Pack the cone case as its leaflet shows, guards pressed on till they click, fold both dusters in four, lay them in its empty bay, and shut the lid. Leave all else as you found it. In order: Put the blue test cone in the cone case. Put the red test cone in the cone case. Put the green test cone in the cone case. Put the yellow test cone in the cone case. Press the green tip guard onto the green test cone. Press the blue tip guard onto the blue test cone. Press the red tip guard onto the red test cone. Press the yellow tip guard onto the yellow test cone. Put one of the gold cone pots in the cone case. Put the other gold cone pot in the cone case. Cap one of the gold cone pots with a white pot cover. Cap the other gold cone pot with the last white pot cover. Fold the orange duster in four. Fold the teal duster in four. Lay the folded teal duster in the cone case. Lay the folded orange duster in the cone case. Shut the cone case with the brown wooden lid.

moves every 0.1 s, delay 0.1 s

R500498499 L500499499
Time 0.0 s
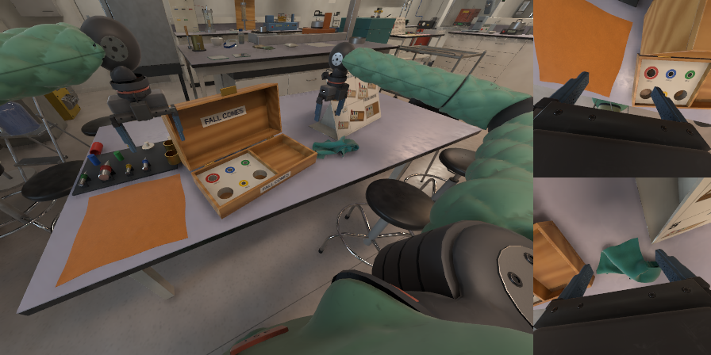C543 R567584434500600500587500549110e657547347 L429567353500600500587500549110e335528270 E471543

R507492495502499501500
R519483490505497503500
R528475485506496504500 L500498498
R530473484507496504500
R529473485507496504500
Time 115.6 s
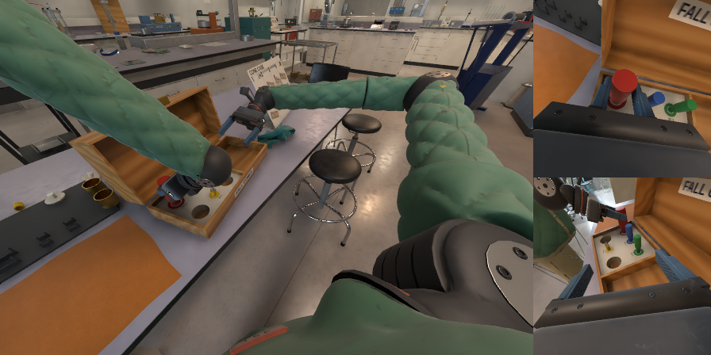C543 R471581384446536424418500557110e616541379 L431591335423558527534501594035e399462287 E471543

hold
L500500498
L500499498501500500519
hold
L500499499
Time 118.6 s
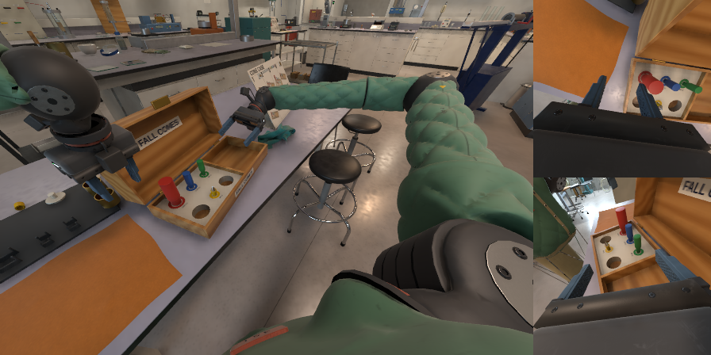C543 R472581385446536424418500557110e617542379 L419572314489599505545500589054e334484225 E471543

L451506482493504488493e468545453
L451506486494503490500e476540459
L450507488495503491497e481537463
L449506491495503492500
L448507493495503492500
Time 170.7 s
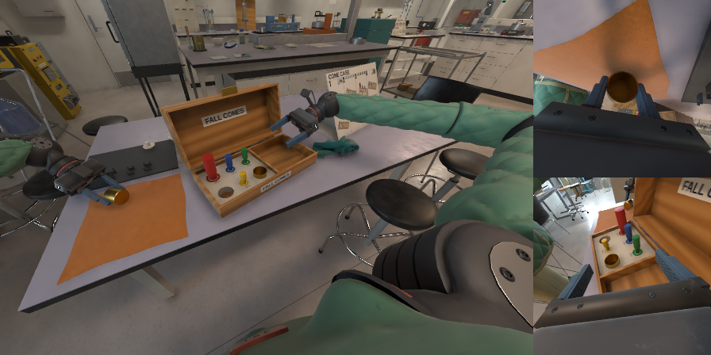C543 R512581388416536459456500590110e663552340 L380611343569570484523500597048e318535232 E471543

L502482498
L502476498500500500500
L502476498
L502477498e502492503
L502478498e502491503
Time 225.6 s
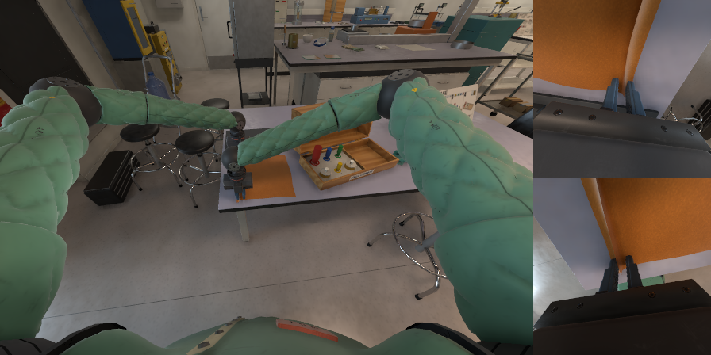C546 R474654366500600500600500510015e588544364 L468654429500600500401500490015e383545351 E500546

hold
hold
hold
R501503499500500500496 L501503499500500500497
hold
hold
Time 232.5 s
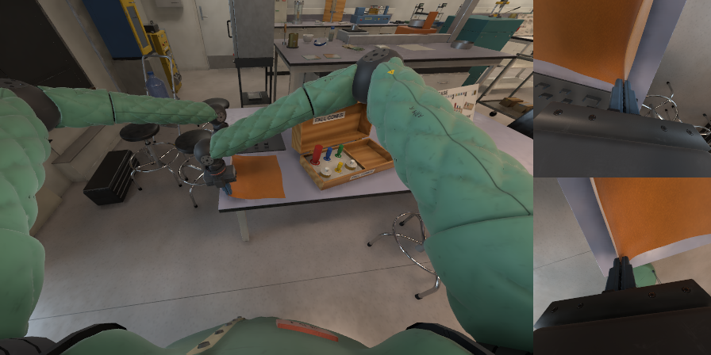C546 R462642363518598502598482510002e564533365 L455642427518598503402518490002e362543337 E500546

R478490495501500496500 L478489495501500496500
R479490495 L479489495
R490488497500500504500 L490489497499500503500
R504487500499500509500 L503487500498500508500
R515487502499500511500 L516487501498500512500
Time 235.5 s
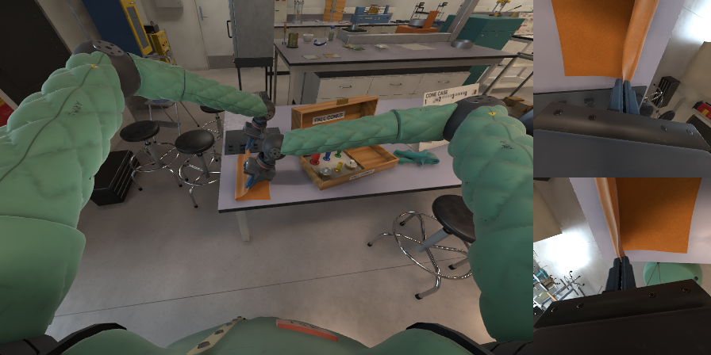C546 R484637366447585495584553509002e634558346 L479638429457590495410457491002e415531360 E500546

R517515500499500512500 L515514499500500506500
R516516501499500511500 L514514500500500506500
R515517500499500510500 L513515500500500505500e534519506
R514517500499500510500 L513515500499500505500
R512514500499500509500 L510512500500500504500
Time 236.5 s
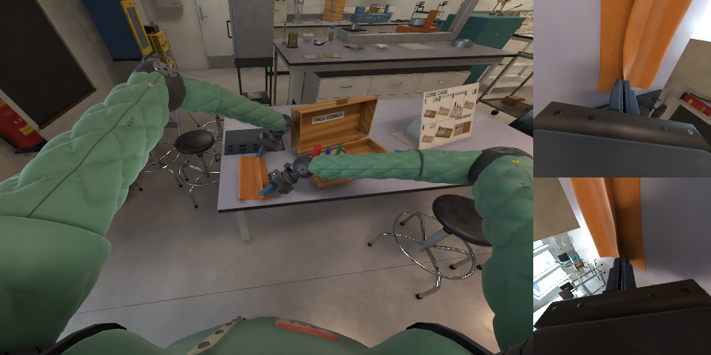C546 R496650367426567492566574507002e651578330 L490650430445583494417444491002e433540364 E500546

hold
hold
R498498498 L499499499
L498499499
hold
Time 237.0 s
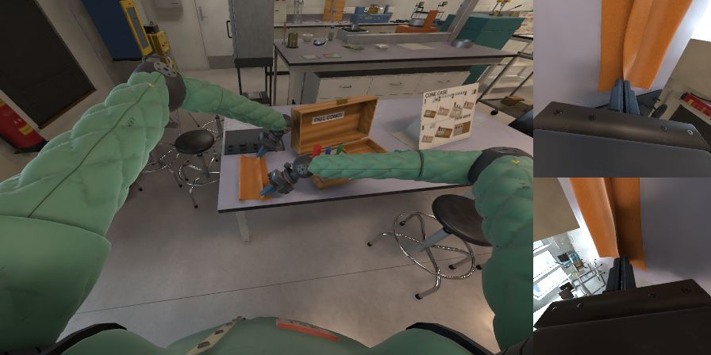C546 R496650367426567492566574507002e650578330 L490650430445583494417444491002e433540364 E500546

L498498499
hold
hold
R496496498500500500518e495501504 L496496498500500500518
R492492498500500500538 L492493498500500500538
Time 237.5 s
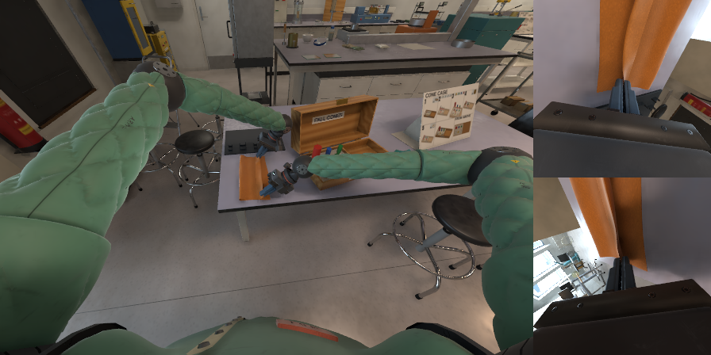C546 R496650366426567492566574507002e650577331 L489650430445583494417444491011e433540364 E500546

R490489498 L489491498
R491490498 L489493498
L493495498
R498497499
hold
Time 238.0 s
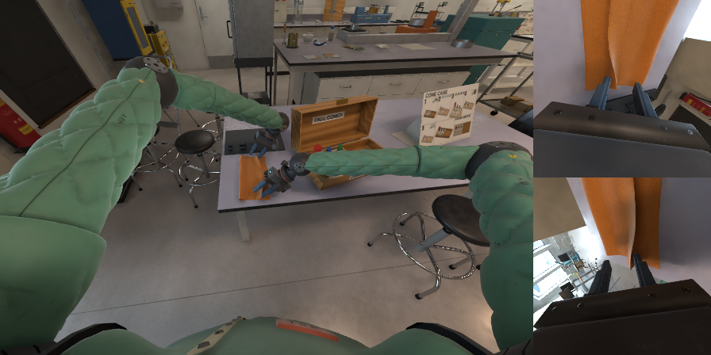C546 R493646366426567492566574507040e649575333 L486647430445583494417444491040e429538364 E500546

hold
hold
hold
R498501498501500492500 L499500499501500495500
R498503498502500484500 L499502499501500490500
R496503499502500480500e472470527 L497502500501500487500e480507498
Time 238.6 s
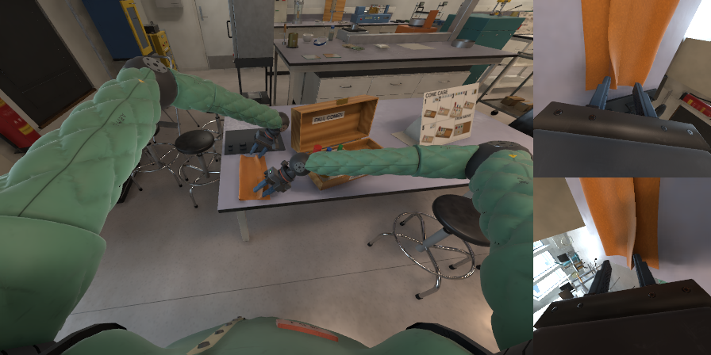C546 R492647366431572492571570507040e645570337 L485648430448585495415448491040e424538363 E500546

R498504500502500480500e469472526 L498503499501500486500
R499503500502500480500 L500502499501500486500
R500503499502500480500 L500503499501500486500
R500503499502500480500 L500502500502500487500
R500503499502500480500 L499502499502500487500
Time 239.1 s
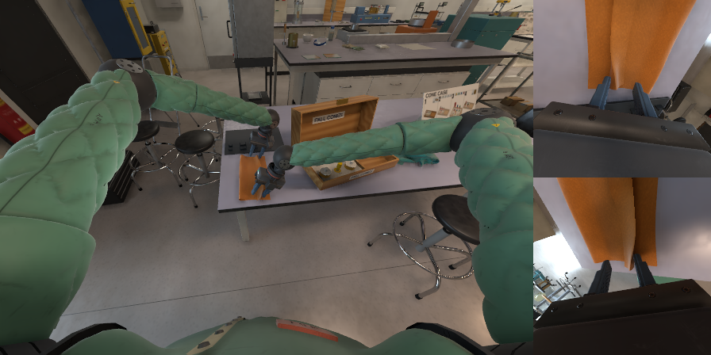C546 R493649366459591495591541509040e630556348 L486650430470595497405470490040e411540361 E500546

R500503499502500480500e460480522 L501501499502500486500
R501503499502500480500 L502501499501500485500
R502503499502500480500 L503501499501500485500
R504503499502500481500e460485516 L504503499501500486500
R509500500502500488500e479489508 L510501500501500491500e497514499
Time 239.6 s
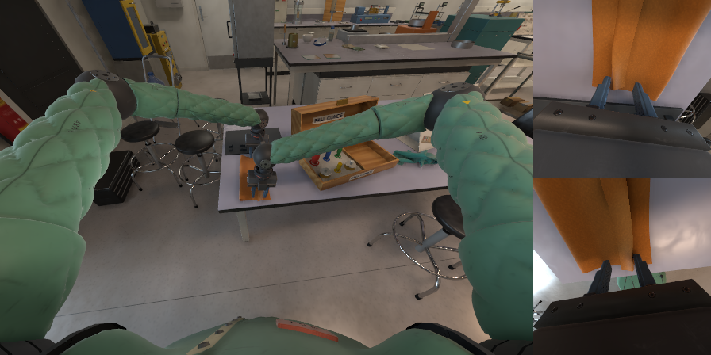C546 R494652366493600499599507510040e611546357 L487652430494600499401494490040e398546357 E500546

R515499501e501497499 L516499501501500496500e512509505
R521498501e513501495 L521497501
R521499500 L522498501
R519499500 L520498501
R518500501 L518500500
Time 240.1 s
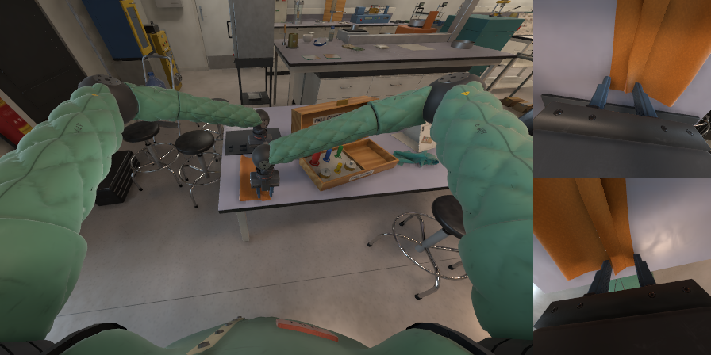C546 R502653367500600500599500510040e616544355 L495653431500600500401500490040e404547359 E500546

R518498502 L518498501
R519499501 L519498501
R519499501 L520498501
R518499500 L518498501
R511498500 L511498501
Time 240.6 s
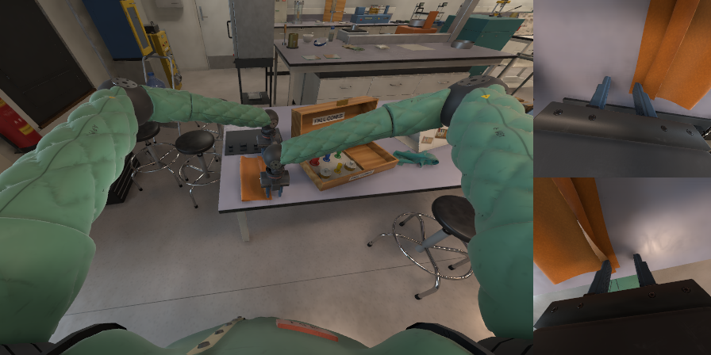C546 R511653368500600500599500510040e625544351 L505653432500600500401500490040e412549361 E500546

hold
hold
hold
hold
R500499499
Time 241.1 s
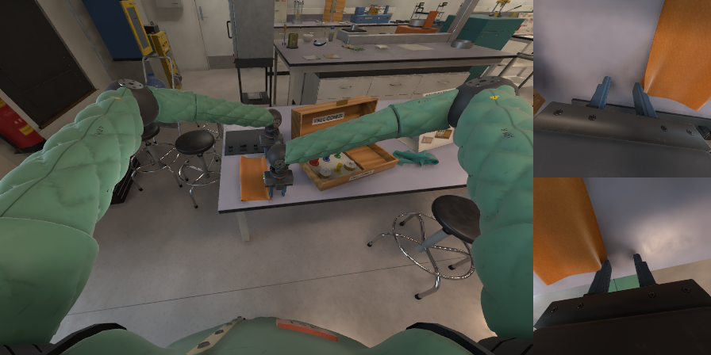C546 R513653368500600500599500510040e626544350 L507653432500600500401500490040e413550361 E500546

R500497499 L500497499500499500500
R500487499500497500500 L499486499500496500500
R501475501500494500500 L498475499500493500500
R500470507500490500500 L493471499500488500500
R497473513501485500500 L488476498499484499500e494492498
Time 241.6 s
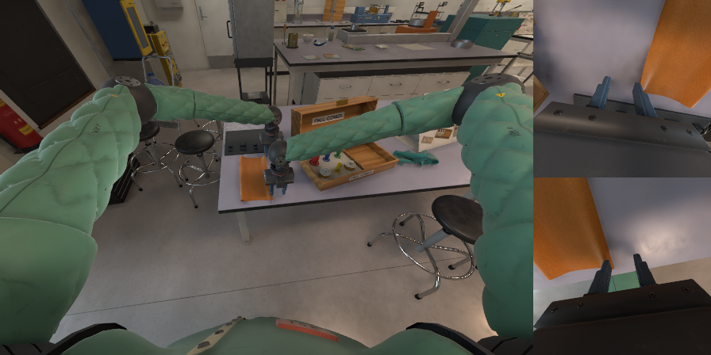C546 R514647369500600500599500516040e628540349 L507647432500600500401500483040e410546361 E500546

R494480520501482500500 L483482498499482499500
R493487523501482500503e490495505 L480488498499482499500
R493492523501482501500e491500505 L479494497499482499500
R493493524502481501500e491502505 L478494497499482499503
R494494523502482501500e491503505 L478494496499482499500
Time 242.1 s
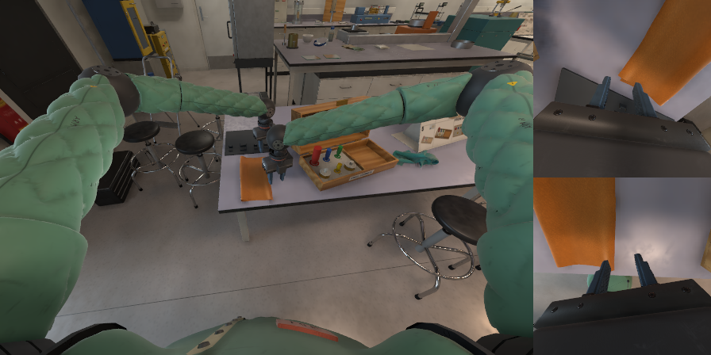C546 R511640380498600501589501546043e625537350 L498641431502600499412501453040e402541358 E500546

R493493523502482501500 L478494496499482499500
R492493524502482501500 L477494497499482499500
R492495524502482501500 L478495497498482499500
R492496525501482501500 L478496497498482499500e489502496
R493497525501482501500 L480496497499482499500
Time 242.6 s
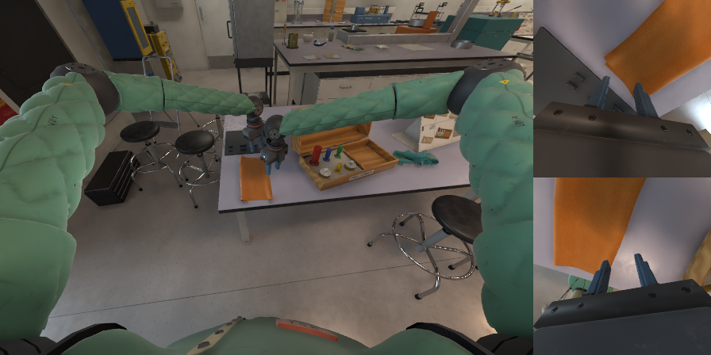C546 R508637392496600503570501571043e622537352 L487638430504600497431501427043e392539354 E500546

R492498526502481501500 L479496497499482499500
R491500526502482501500 L481498497499482499500
R490502527501482501500e480512510 L482498498499482499500
R490504528501482501500 L484500498499482499500
R490505528501481502500 L485502498499482499500e496506499
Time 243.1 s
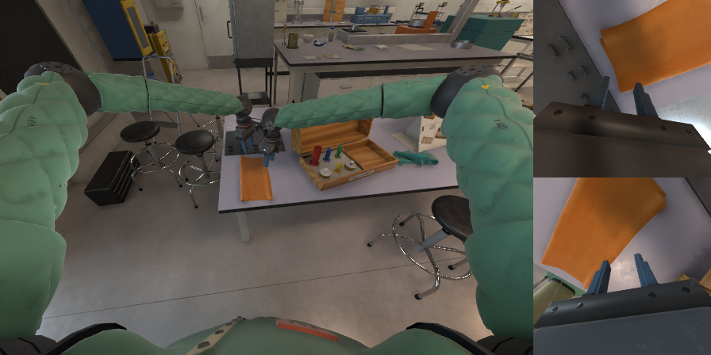C546 R503638406493600503543501590043e615541355 L478638429507600497458501409043e384538350 E500546

R490506528501481502500 L488504499499482499500e496505498
R491505528501482502500 L491504499500482499500e500507501
R490506529501482501500 L492506499500482498500e498509500
R490507529501482501500 L492507500500482498500
R490506527501483501500 L492507500500483498500
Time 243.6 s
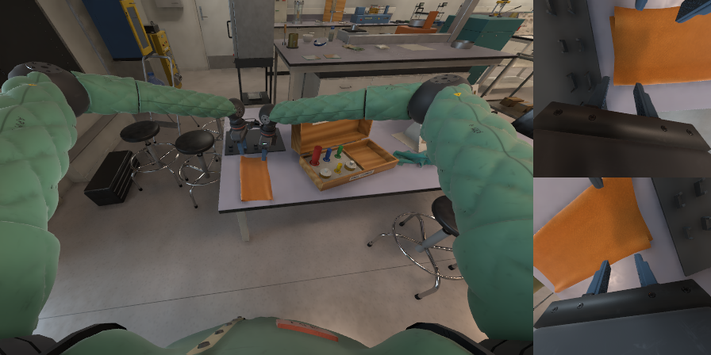C546 R498642422490599500511501599043e606548359 L472641429510599499489500401043e379538348 E500546

R492505524501485502500 L494506499500485499500
R494503518501488501500 L496504499500488499500
R497502509501493501500 L498501499500493499500
R499499503
R501498500
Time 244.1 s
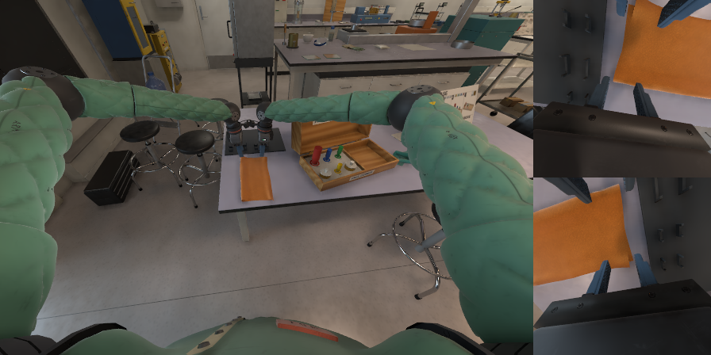C546 R494644431488599499490500600043e601553360 L469644429513599501510500401043e377539347 E500546

Re492502502
hold
hold
L501499499
hold
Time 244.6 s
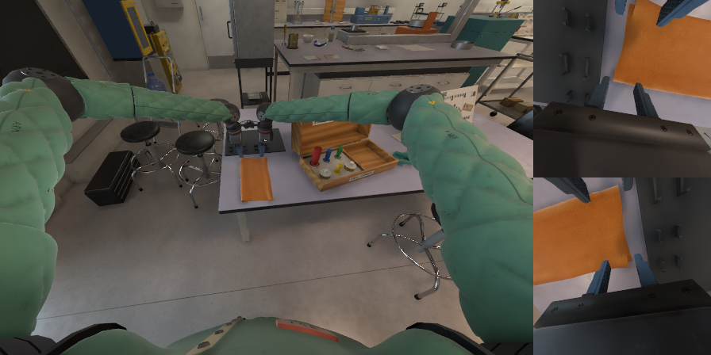C546 R494645431488599499490500600043e600552361 L469645429513599501510500400043e377540347 E500546

L502498499
R502497499 L503497499
hold
hold
hold
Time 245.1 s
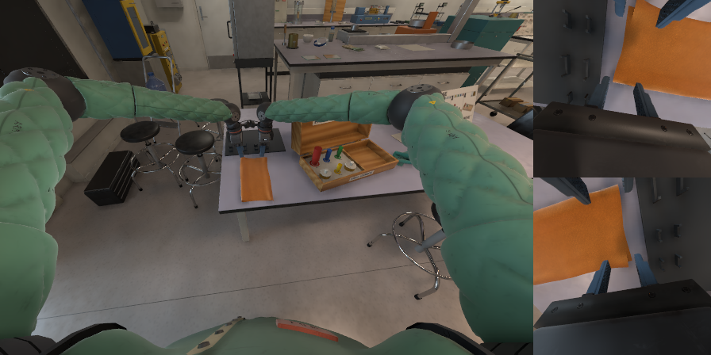C546 R495645431488599499490500600043e601552361 L470645429513599501510500400043e378540347 E500546

R502508498498500500503 L501508499498500500503
R503516497497500500505 L503517498496500500505
R504522496496500499500 L504523497496500500500e517520510
R504520496496500499500 L504519498497500500500
R503514497497500500500 L503514498498500500500
